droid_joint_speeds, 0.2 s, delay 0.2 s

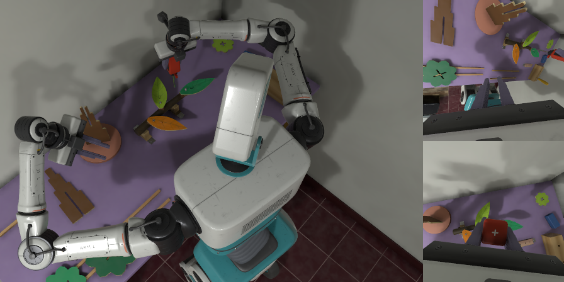R joints 107 28 -92 87 -94 89 -111, 578 -136 263, 34 -6 -94, -17 -98 -1, 42. L joints 76 62 -44 103 -61 107 -99, 385 241 312, -10 -50 -86, 52 -76 39, 24. Torso joints 383. Base. Camera -269 353 1422, 38 -31 -87, -60 -80 2

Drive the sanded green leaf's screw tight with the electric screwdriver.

[-0.01, 0.12, -0.08, 0.09, -0.01, -0.09, -0.03, 0.75, -0.01, 0.01, 0.00, 0.01, 0.00, -0.01, 0.00, 0.81, 0.004, 0.000, 0.000, 0.00]
